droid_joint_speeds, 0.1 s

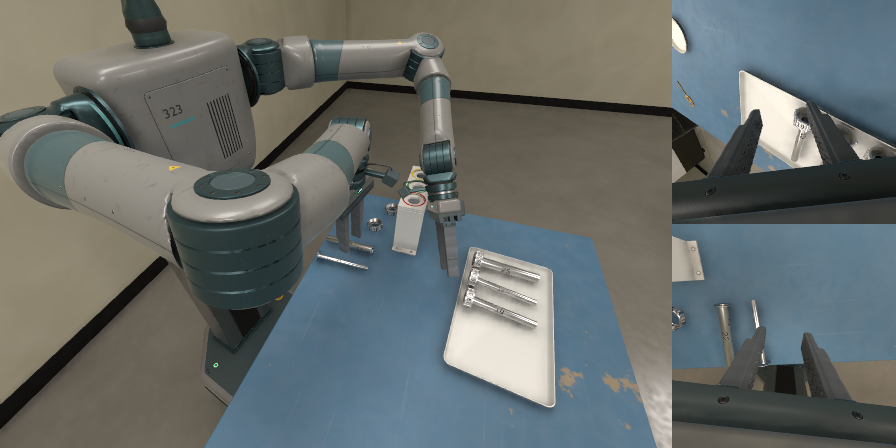R joints 95 4 -101 115 -90 78 -70, 419 85 180, 0 0 -100, 1 -100 0, 47. L joints 88 51 -114 112 -120 33 -74, 639 178 115, 41 -44 -80, -35 73 -58, 58. Torso joints 815. Base. Camera 681 -342 690, -42 60 -68, 84 54 -4

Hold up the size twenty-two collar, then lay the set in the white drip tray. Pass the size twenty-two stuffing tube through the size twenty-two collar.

[-0.06, -0.11, -0.04, -0.10, -0.05, -0.02, 0.02, 0.64, 0.03, 0.23, 0.01, 0.13, 0.73, -0.25, -0.18, 0.55, 0.000, 0.000, 0.000, 0.00]
